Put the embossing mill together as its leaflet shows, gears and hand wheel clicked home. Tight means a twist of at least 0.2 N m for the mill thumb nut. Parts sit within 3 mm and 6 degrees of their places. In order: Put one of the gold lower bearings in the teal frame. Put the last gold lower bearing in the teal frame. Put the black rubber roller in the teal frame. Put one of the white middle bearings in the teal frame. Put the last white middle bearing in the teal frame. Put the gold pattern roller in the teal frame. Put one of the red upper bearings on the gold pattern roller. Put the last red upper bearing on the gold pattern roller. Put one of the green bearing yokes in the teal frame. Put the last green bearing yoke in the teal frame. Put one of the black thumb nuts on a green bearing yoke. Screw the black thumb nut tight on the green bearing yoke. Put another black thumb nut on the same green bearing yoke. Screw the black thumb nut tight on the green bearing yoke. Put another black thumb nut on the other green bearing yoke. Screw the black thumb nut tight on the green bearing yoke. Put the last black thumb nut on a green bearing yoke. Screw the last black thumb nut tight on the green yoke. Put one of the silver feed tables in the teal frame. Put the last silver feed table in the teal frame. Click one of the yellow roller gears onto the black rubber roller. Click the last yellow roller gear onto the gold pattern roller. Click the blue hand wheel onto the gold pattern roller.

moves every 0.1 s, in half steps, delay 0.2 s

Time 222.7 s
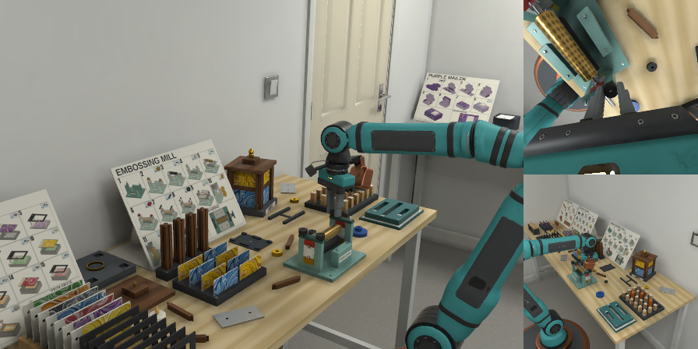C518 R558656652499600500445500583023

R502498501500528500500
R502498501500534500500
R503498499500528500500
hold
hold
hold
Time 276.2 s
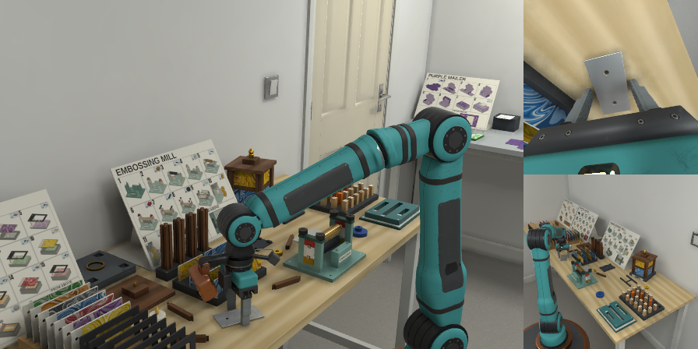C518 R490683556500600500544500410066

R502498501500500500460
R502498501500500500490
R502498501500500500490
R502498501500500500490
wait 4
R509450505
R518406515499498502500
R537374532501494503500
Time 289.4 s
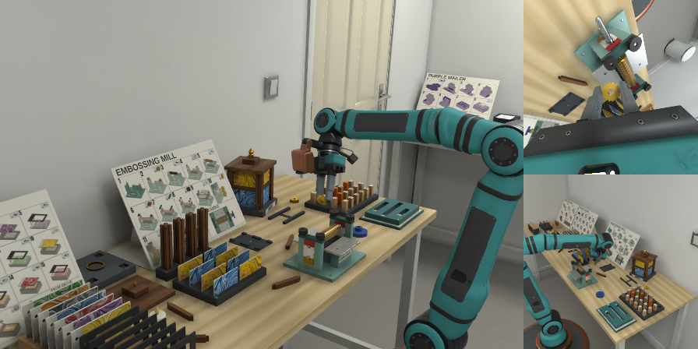C518 R553644654483583447560467428030

R576476531480486563500
R578490532482488564500
R570528529484490558500
R558574522488494547500
R538616513491496531500
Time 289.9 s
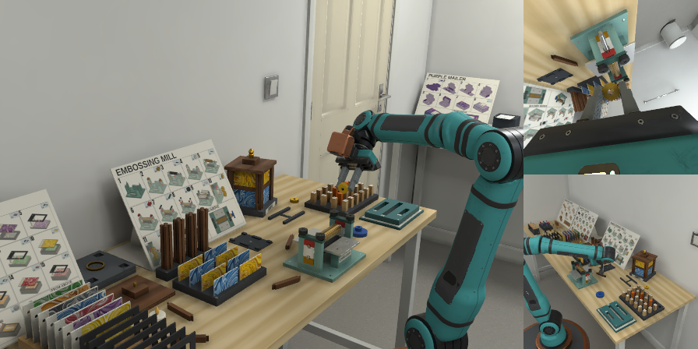C518 R569639660455560434577489438030

R521640505
R510636501
R504616499
R500584494
R494554487
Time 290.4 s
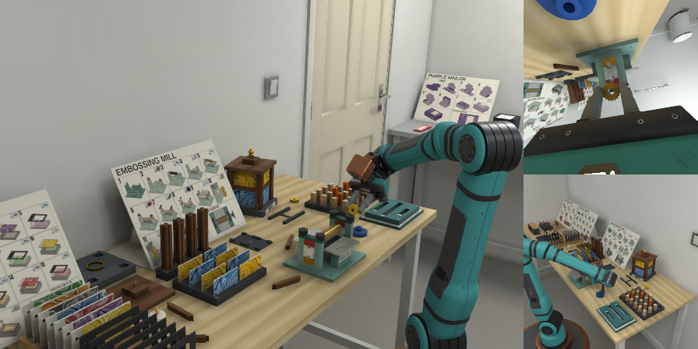C518 R575663663447548430580500440030

R488530479
R482514473
R481506470
R482502473
R488498481
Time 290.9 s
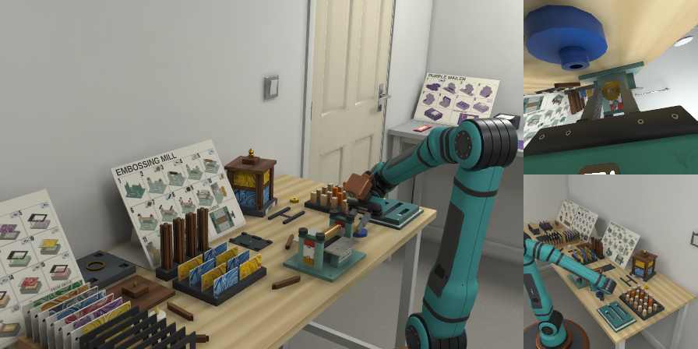C518 R573672660448549430580500440030

R491498488
hold
R499498496
hold
hold
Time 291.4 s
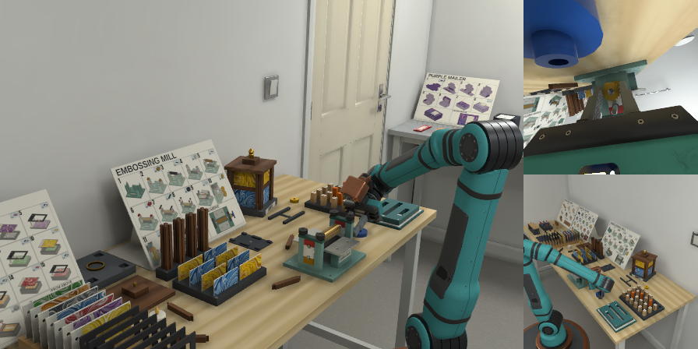C518 R570673657447549430580500440030

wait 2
R498498495
R496498492
R493498489
R494498487
R494498487
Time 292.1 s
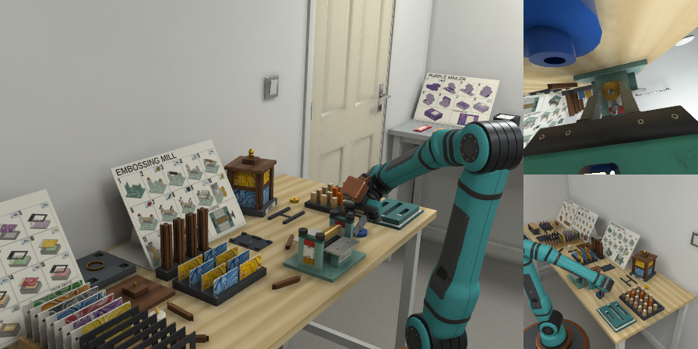C518 R570673656448549430580500440030

R494498487
R492498487
R492498487
R492498487
R494498487
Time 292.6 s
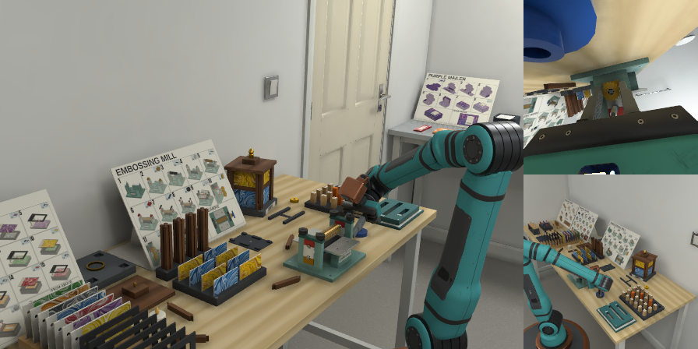C518 R568673654448549430580500440030

R494498487
R493498489
R501498498
hold
hold
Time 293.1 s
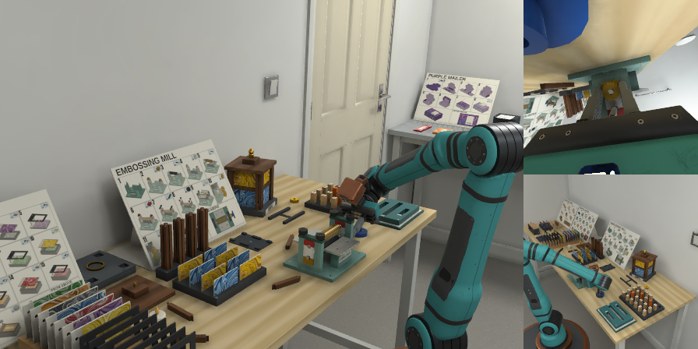C518 R567672652448549430580500440030

hold
hold
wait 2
R505498504
R507498509
R507498509
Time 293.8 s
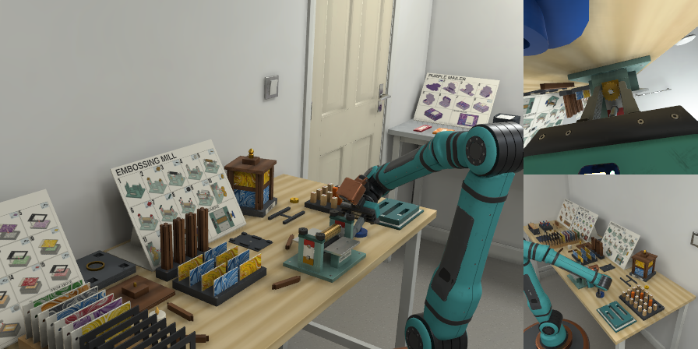C518 R567673652448549430580500440030

hold
hold
R501498498
R499498496
R498498495
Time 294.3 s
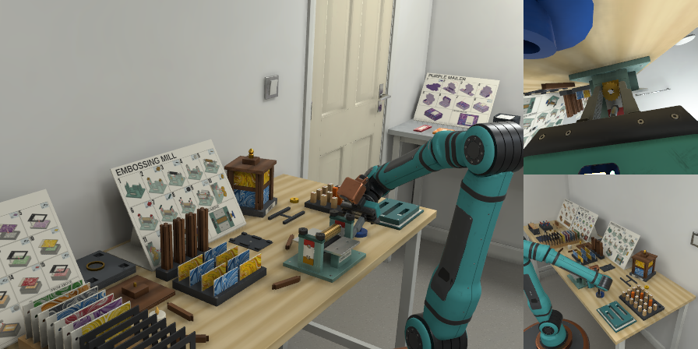C518 R568673653448548430580500440030

hold
R499498496
R501498496500500500510
hold
R501498498
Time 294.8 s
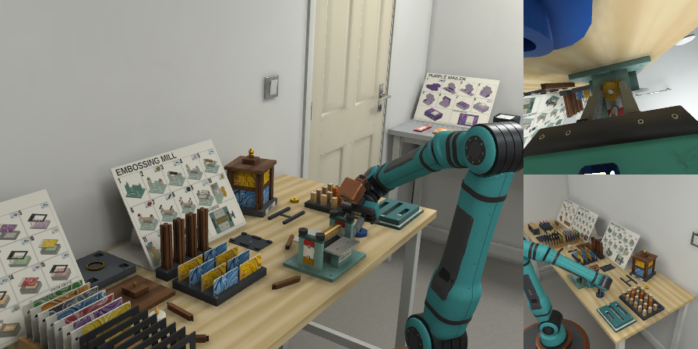C518 R567673653448549430580500440030

hold
R502496501
R511490512
R524478528
R540462550
R547450572504500501500
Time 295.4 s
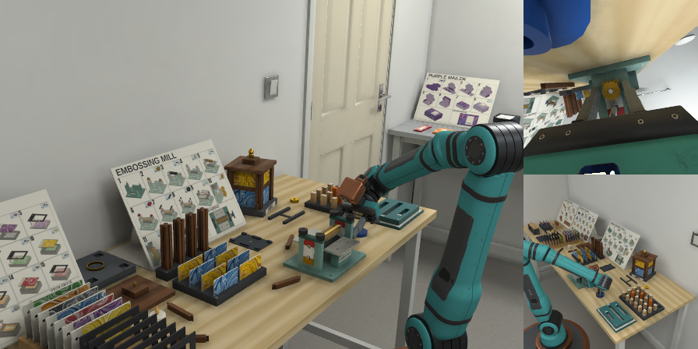C518 R569671654448549430580500440040

R521452598525498500500
R483460619551494499500
R450474635572492495500
R434484644583488493500
R430492651586486490500
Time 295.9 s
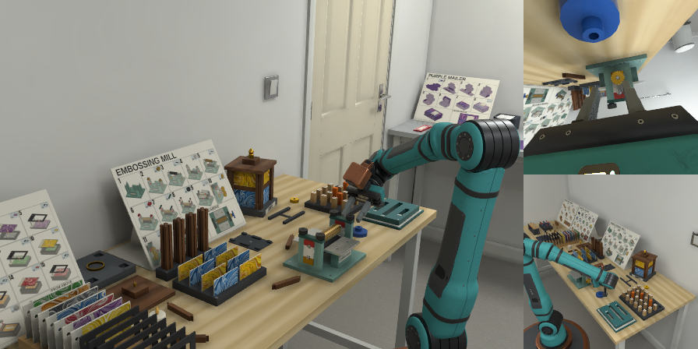C518 R571664672449559438581509442040

R431494654587482488500
R430494656586480484500
R432492656586478479500
R432490658585476475500
R432488658583476470500
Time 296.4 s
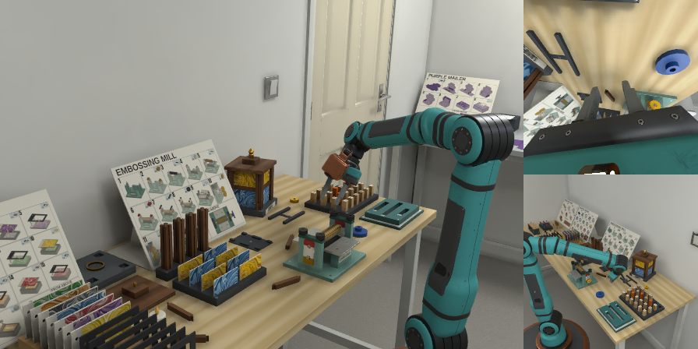C518 R558663703461589478589530465040

R432486656580474465500
R433488654577474461500
R436508647572476459500
R441534632563478461500
R453556596547484470500
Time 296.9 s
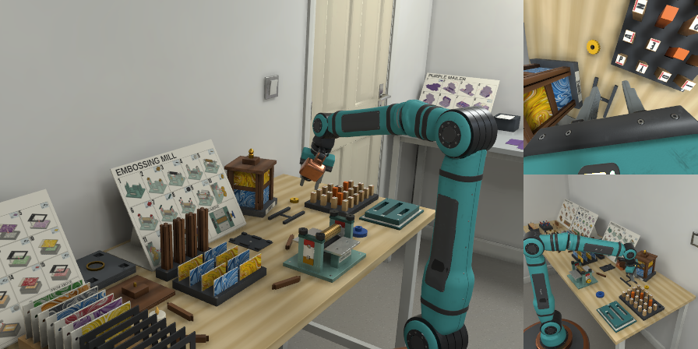C518 R544661735483595525598518496040

R471564558530490481500
R485554524
R495536507508498496500
R498520499
R501510498
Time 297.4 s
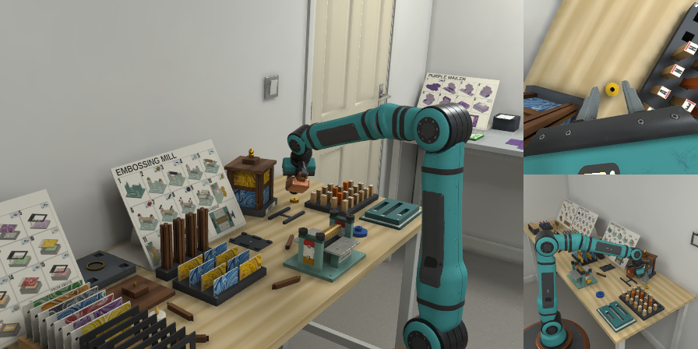C518 R537673752496588548600500508040

hold
hold
hold
hold
hold
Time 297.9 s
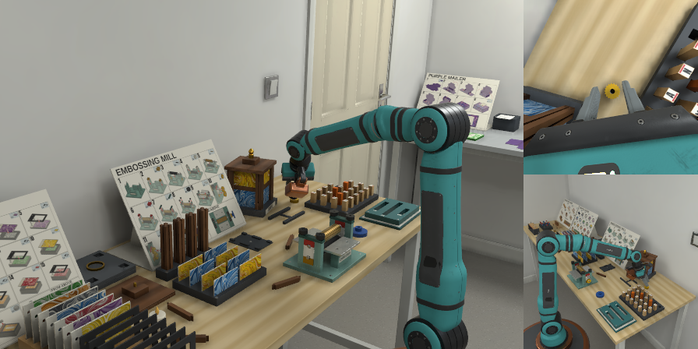C518 R537675752496588548600500508040

R499496497
R499496496
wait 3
R499518496
R499536496
R499542496
R501532498
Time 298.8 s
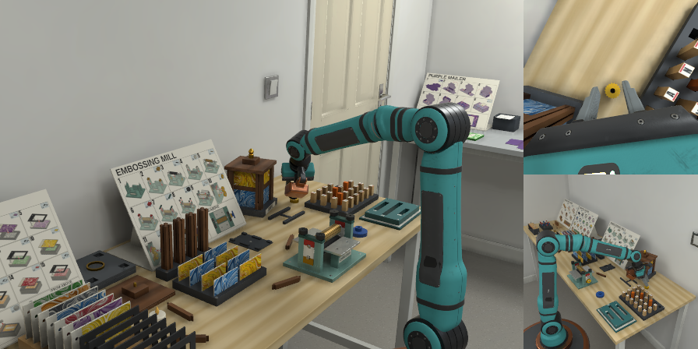C518 R537676751496588548600500508040

R501520496
hold
R501504498
hold
R501498498500500500460
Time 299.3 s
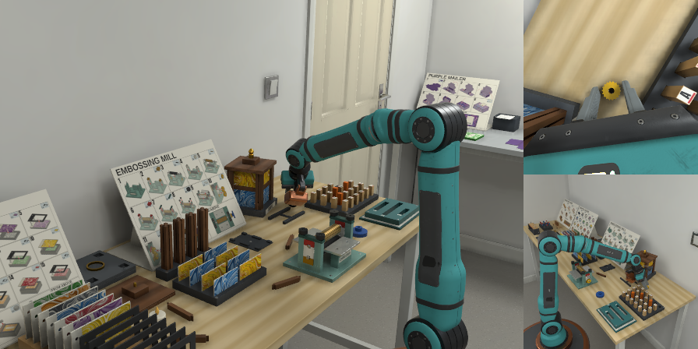C518 R537682751496587548600500508040

hold
hold
hold
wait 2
R505450493499500502500
R508404484494502504500
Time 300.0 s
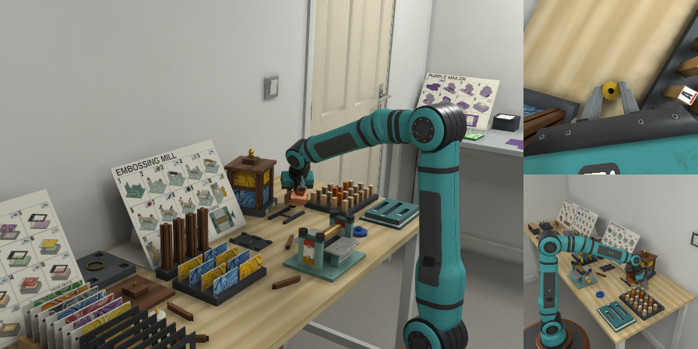C518 R537682751496588548600500508031

R519376458485506514500
R529384430471510524500
R542420398455516533500
R553456372444518540500
R557482357435522541500
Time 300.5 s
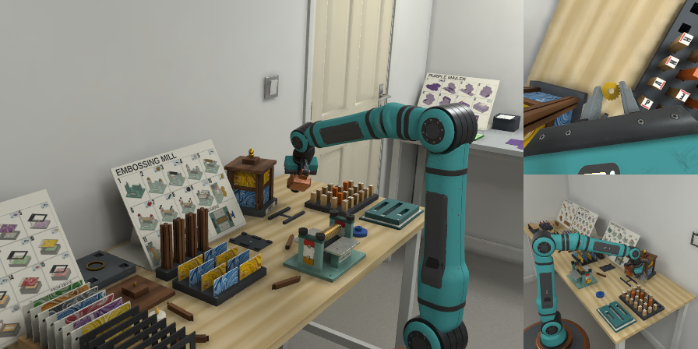C518 R540664744490591539600509504031

R559494349429522539500
R560498347424524535500
R563498346424522530500
R565496347420522527500
R565494347420520523500
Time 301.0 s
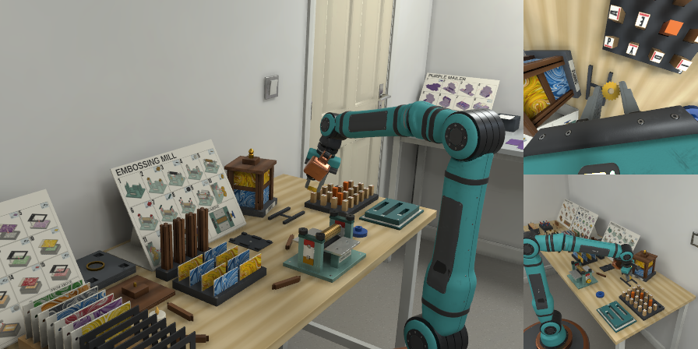C518 R552661715468595499592531478031

R566494347417518518500
R566492347416516515500
R568494350414514510500
R568496354415510506500
R558504376427506504500
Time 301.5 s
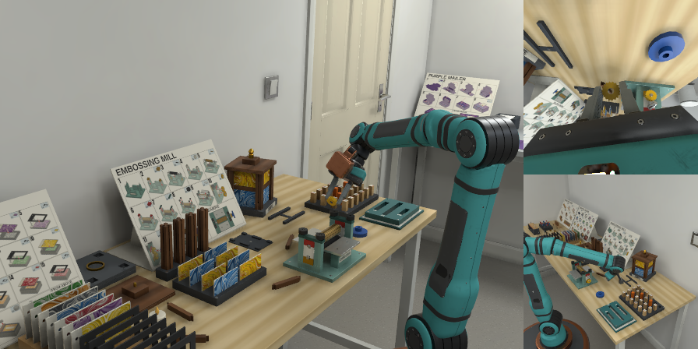C518 R566660681450572452582521447031

R547512404444504502500
R528520440464502500500
R512522466
R502518482
R498510489
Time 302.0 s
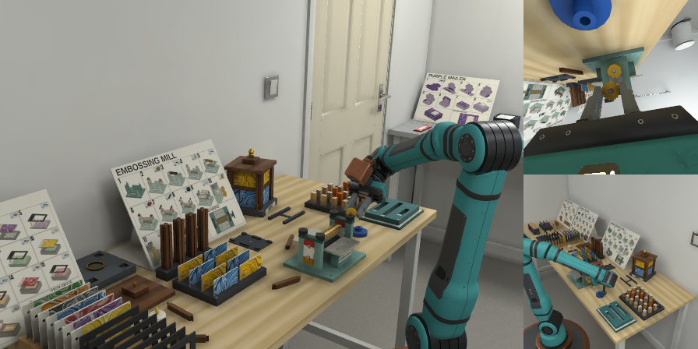C518 R574662663447549431580502439031

R497504490
hold
hold
hold
hold
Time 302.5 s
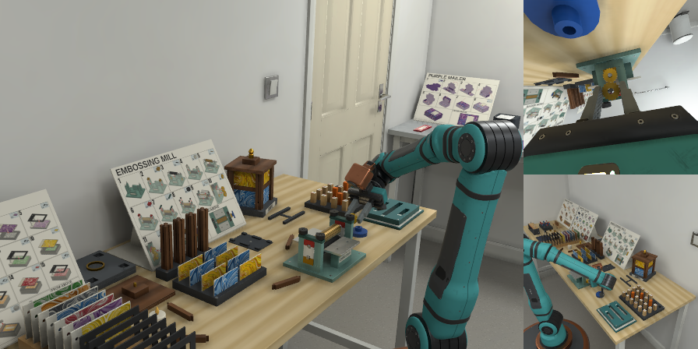C518 R574664661447548430580500440031

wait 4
R499498497
R498498495
R494498492
R493498489
R492498487
R492498487
R494498487
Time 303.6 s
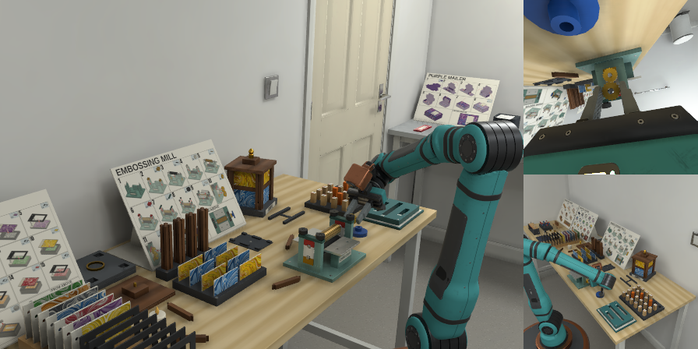C518 R573664660447548430580500440031

R494498487
R494498487
R494498487
R492498487
R492498487
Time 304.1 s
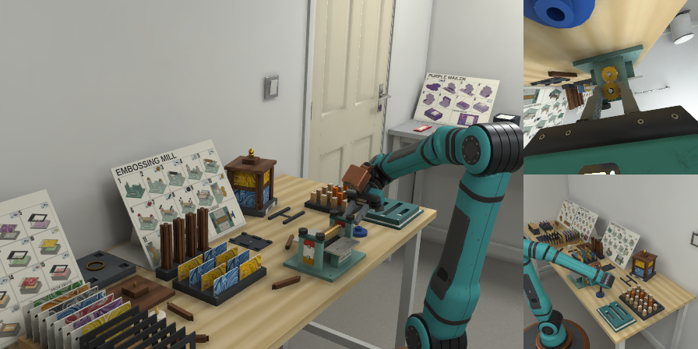C518 R571664658447548430580500440031

R492498487
R494498487
R494498487
R494498487
R493498489
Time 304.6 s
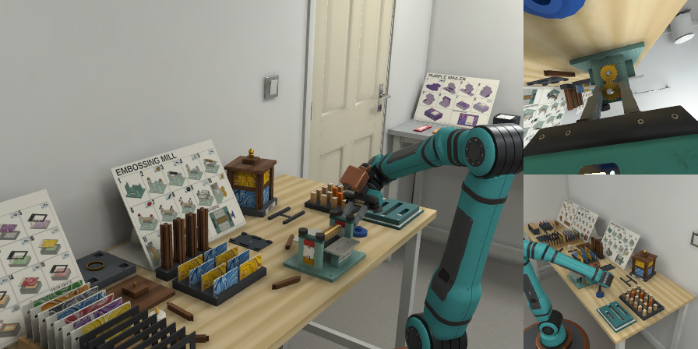C518 R569664655447548430580500440031

R493498489
R491498488
R492498487
R492498487
R494498487
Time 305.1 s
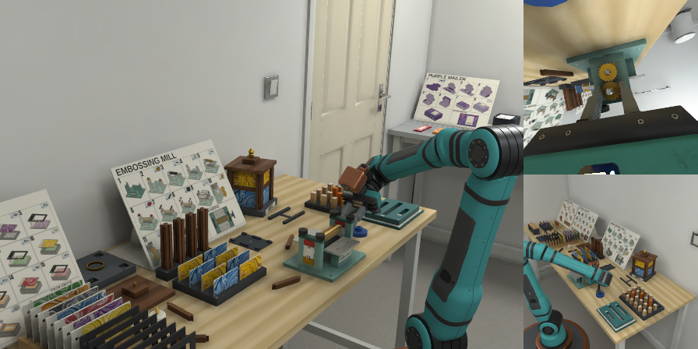C518 R567664653447548430580500440031

R496498488
R501498498
hold
hold
hold
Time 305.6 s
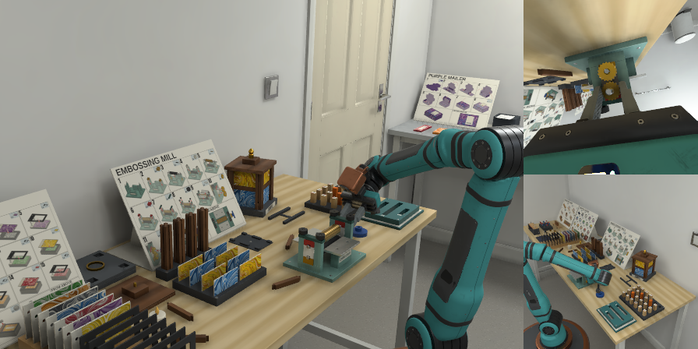C518 R567664652447549430580500440031

hold
hold
R506498502
R510498508
hold
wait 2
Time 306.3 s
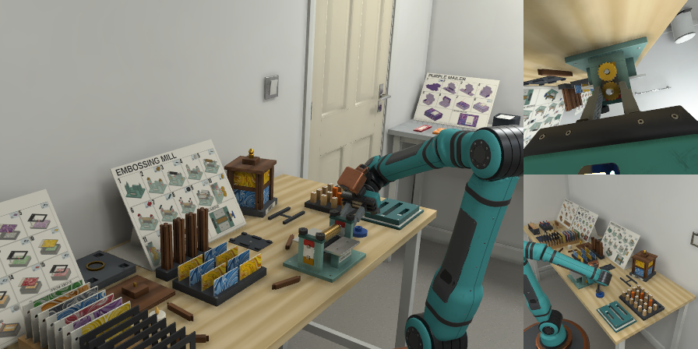C518 R568664653447548430580500440031

R501498498
R498498495
hold
R498498495
hold
R501498496500500500510
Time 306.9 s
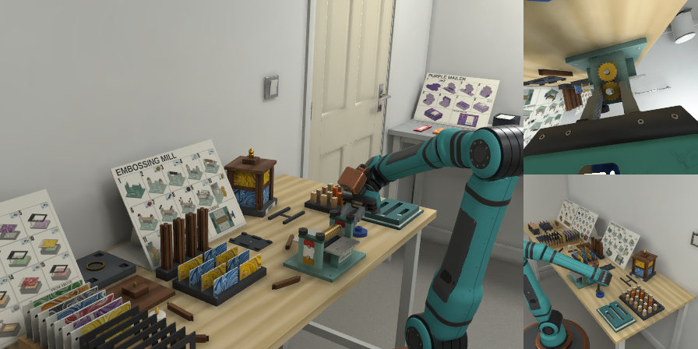C518 R567664653447548430580500440031

R501498498
hold
hold
R504498501
R512490513
R524478528
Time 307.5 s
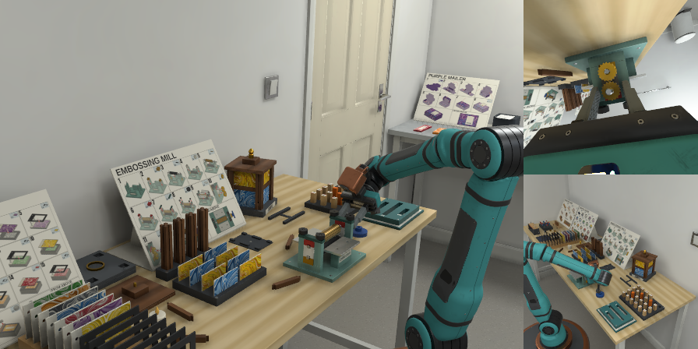C518 R567664653447548430580500440041

R540462550
R551454567503502499500
R548470574505522493500
R540498573509544486500
R532528571513564481500
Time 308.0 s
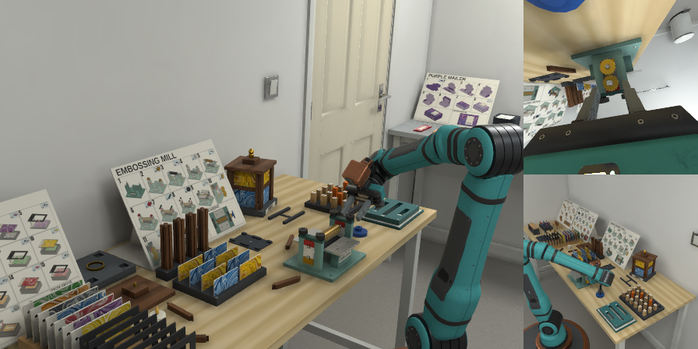C518 R573658661447549431579500439041

R529548569515570482500
R526556564512566485500
R521554554510556489527
R515544537506540494500
R510532520506524496500
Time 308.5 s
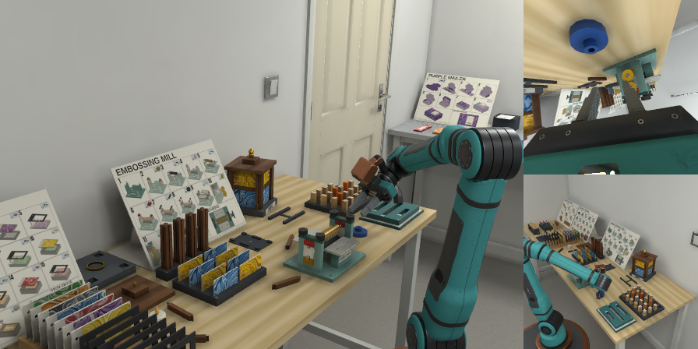C518 R580665676430560461547499412041

R506518508503512499500
R503510503503506499500
hold
hold
hold
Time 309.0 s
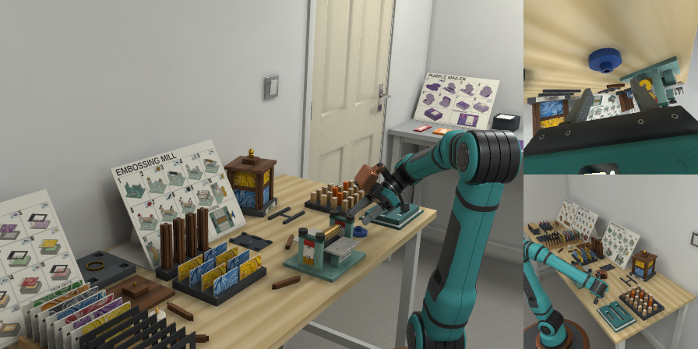C518 R581671680426562473534500406068

hold
R504528499
R504556499
R504562499
R503546499
R503526499
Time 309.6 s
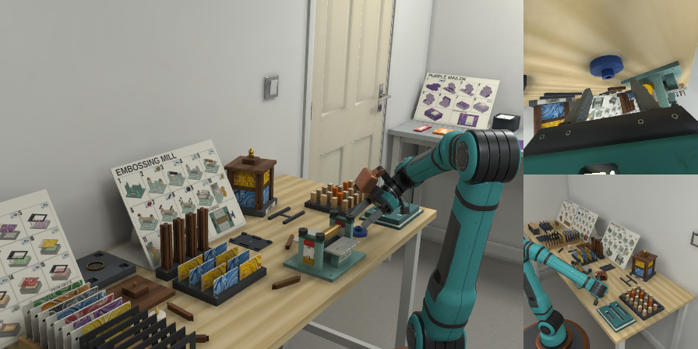C518 R581678680426562474534500406068

R503512499
hold
hold
hold
R501498498500500500460
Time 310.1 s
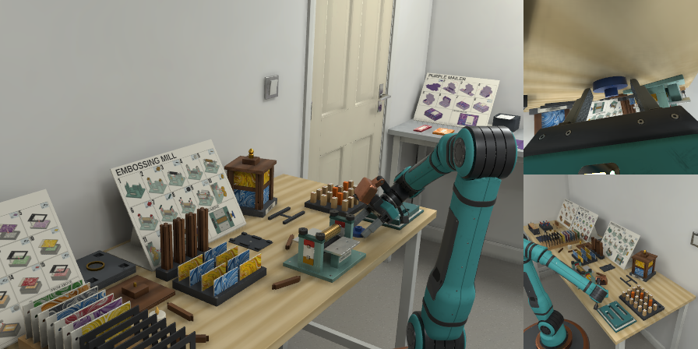C518 R582681680426562474534500406068

R501498498500500500460
R501498498500500500460
R503498499500500500490
R503498499500500500490
R503498499500500500490
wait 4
R492474499514498484500
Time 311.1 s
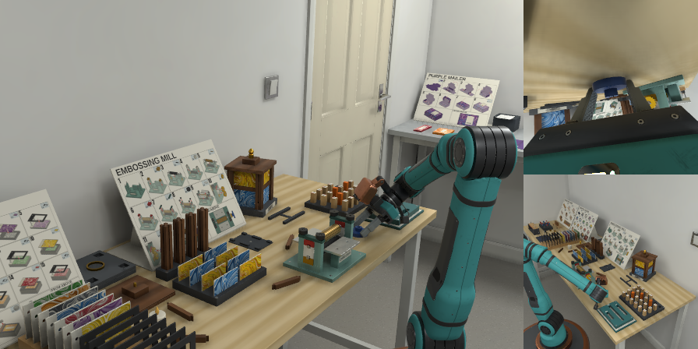C518 R582681680426563474534500406052

R483450500527498465500
R475448500538496452500
R474462501542496447500
R475476506540494446500
R476484507538494447500
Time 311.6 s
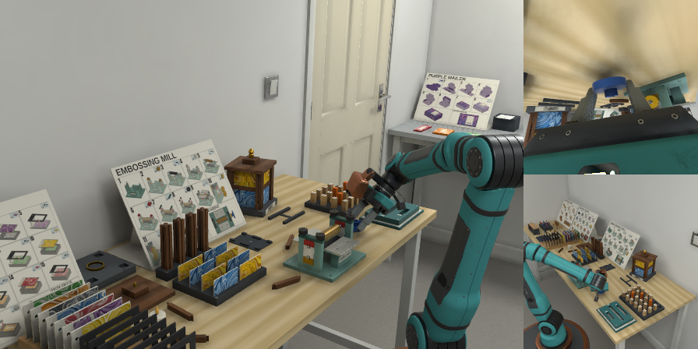C518 R578675680447584487537509408052

R476486507538494447500
R477488505536492447500
R477488505534492446500
R477486505532492445500
R477486505530492445500
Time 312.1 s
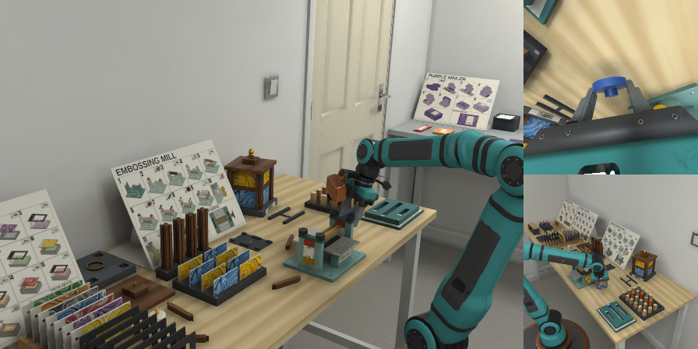C518 R573673681481598506546515412052

R477484505529490440500
R475486504529490436500
R473492505530490428500
R471506505528492427500
R475524504524494438500
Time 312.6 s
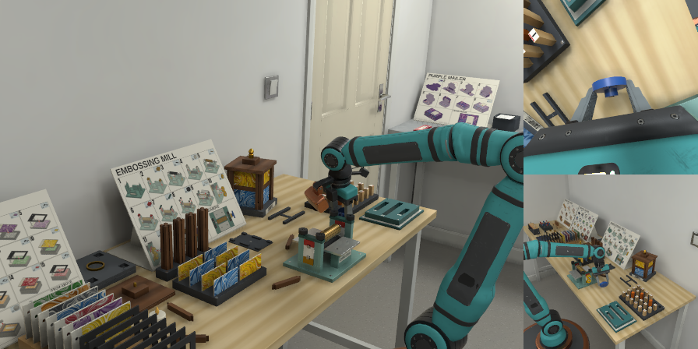C518 R567671682527592529559508419052

R482534502518496455500
R492534499509498474500
R498524499
hold
hold
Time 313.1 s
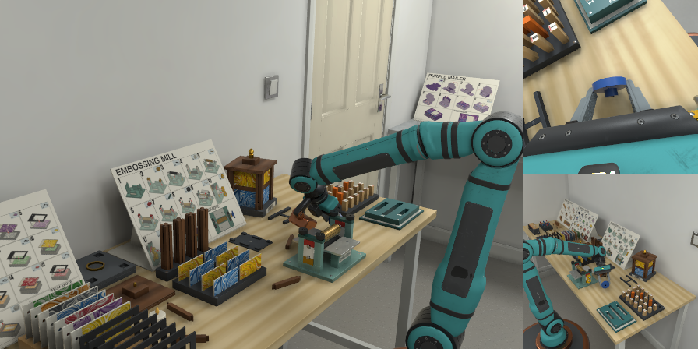C518 R564676682549578538561500421052

hold
hold
R501504498
R501508498
R501508498
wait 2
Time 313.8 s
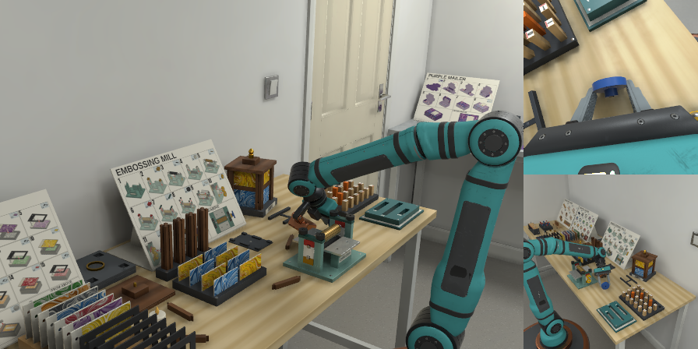C518 R564678682549578538561500421052

R503500499500498500513
hold
hold
hold
R500498500499500502500
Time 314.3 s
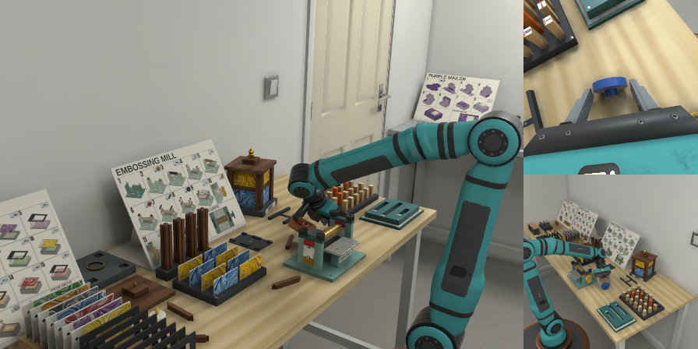C518 R564679682549578538562500422065

R500498500492502512500
R502498501481502523500
R504498499474500533500
R504498499472500537500
R503498499472500539500
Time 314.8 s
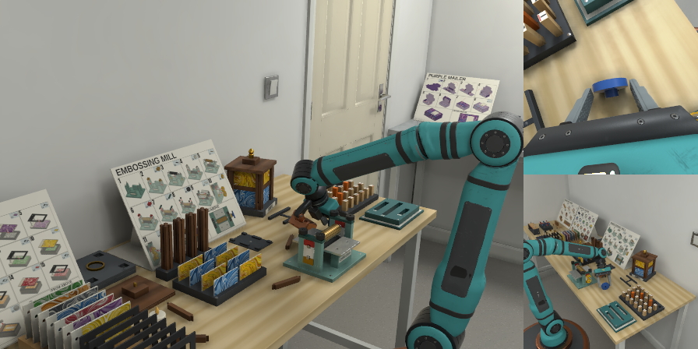C518 R565679682539587529562499421065

R502498501472500539500
R502500501472500539500
R502500501472500539500
R501500498472500539500
R501500498470500538500
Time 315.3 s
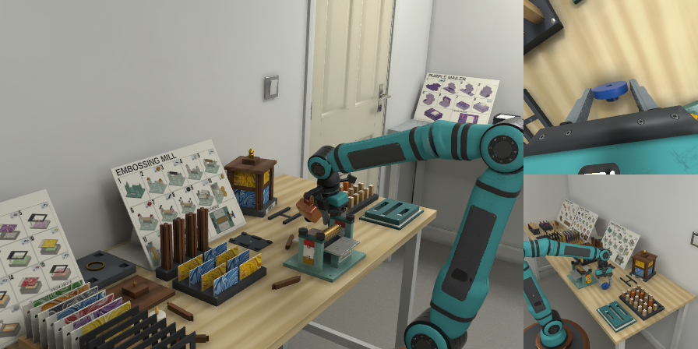C518 R565679682513599510562500421065

R500500500470500538500
R500500500472500537500
R500500500479500529500
hold
hold
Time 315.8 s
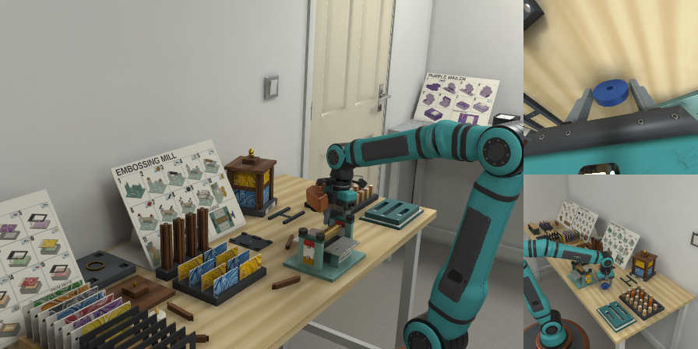C518 R565680682489599492562500421065

hold
R503498499499500502500
R503498499499500502460
R501498498500500500460
R501498498500500500460
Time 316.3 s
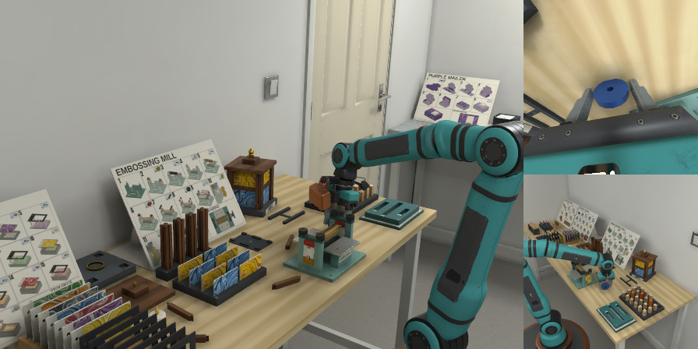C518 R565680682486598489562500421053

R501498498500500500490
R503498499500500500490
R503498499500500500490
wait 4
R514464479500492500500
R527432459500484500500
R546412436500472500500
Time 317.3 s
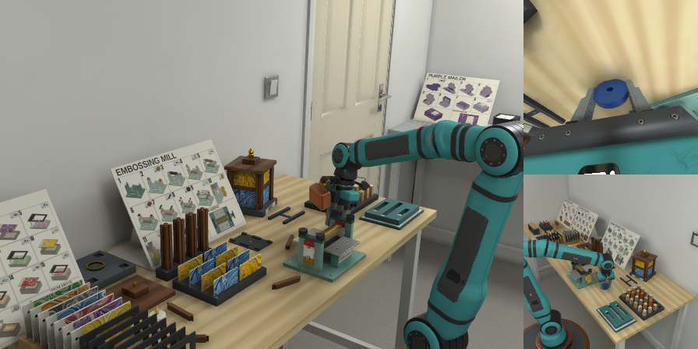C518 R565679682487598489563500422053

R555416422500466500500
R555438422500466500500
R547462432500472500500
R530488451498482499500
R514506471498490499500
